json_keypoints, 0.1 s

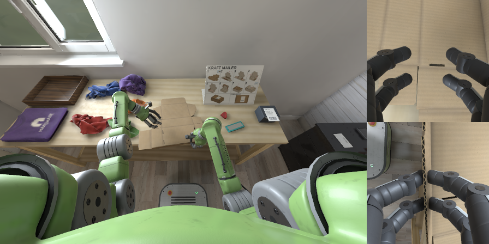R 399 -70 889, 13 24 -96, 97 15 17, 0, tips 19 -7 144, 18 5 143, -18 5 143, -18 -7 143. L 532 166 917, -7 -64 -76, -95 -19 24, 39, tips 19 28 146, 18 -27 146, -18 -28 146, -18 28 146. Base. Head 0 58. Camera 102 -1 1602, 53 0 -85, -1 -100 0
{"right": {"points": [383.3, -98.0, 1004.2, 389.4, -71.1, 887.0, 408.8, -68.0, 890.4], "thumb": [18.6, -7.2, 143.6], "index": [18.4, 4.9, 143.0], "middle": [-18.4, 5.5, 142.6], "ring": [-18.4, -6.6, 143.1]}, "left": {"points": [540.6, 242.9, 1008.3, 504.2, 160.5, 923.6, 560.8, 171.6, 909.4], "thumb": [18.5, 28.2, 146.4], "index": [18.4, -27.3, 146.5], "middle": [-18.4, -27.5, 146.4], "ring": [-18.4, 27.5, 146.4]}, "base": [0.0, 0.0, 0.000], "head": [-0.008, 1.012]}

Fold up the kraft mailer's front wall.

{"right": {"points": [390.9, -101.8, 1015.5, 392.1, -71.8, 898.9, 411.7, -68.8, 901.6], "thumb": [18.1, 18.0, 127.4], "index": [18.4, -28.2, 118.0], "middle": [-18.4, -27.4, 118.6], "ring": [-18.4, 29.4, 116.1]}, "left": {"points": [561.2, 297.0, 1014.5, 516.4, 202.9, 948.0, 570.4, 212.8, 924.4], "thumb": [18.5, 27.9, 146.6], "index": [18.4, -27.7, 146.5], "middle": [-18.4, -28.1, 146.5], "ring": [-18.4, 27.8, 146.5]}, "base": [-0.1, 0.1, 0.000]}
